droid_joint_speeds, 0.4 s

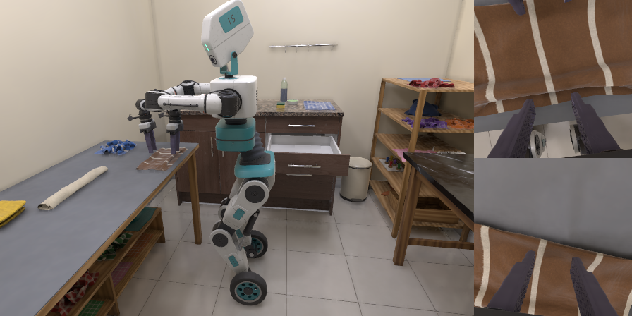R joints 92 10 -106 62 -77 81 45, 540 -66 833, -9 0 -100, 7 -100 0, 50. L joints 94 3 -103 95 87 -76 90, 401 -52 832, 10 0 -100, -4 -100 0, 51. Torso joints 319. Base. Camera -133 1427 1351, 11 -93 -35, -99 -11 -2

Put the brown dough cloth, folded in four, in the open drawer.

[-0.02, -0.08, 0.00, -0.10, 0.01, 0.01, 0.09, 0.61, -0.01, -0.05, 0.00, -0.04, -0.01, 0.00, 0.12, 0.60, 0.000, 0.000, 0.000, 0.000]
